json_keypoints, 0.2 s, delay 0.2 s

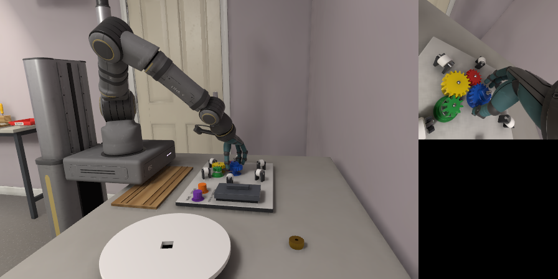R 440 45 50, 2 1 -100, 51 86 1, 55, tips 12 3 104, 21 71 105, 5 72 106. Base. Camera 570 -766 319, -25 94 -22, 97 25 -5
{"arm": {"points": [437.8, 43.9, 169.7, 420.7, 12.2, 49.3, 458.6, 76.9, 50.2], "thumb": [12.1, 3.4, 104.4], "index": [21.5, 70.5, 105.3], "middle": [4.9, 71.7, 105.5]}, "base": [0.0, 0.0, 0.000]}

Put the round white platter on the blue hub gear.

{"arm": {"points": [434.4, 30.8, 228.0, 420.4, 0.3, 108.9, 448.3, 53.1, 107.1], "thumb": [12.7, 12.9, 104.4], "index": [19.7, 63.4, 105.3], "middle": [5.5, 63.9, 105.5]}, "base": [0.1, 0.0, 0.000]}
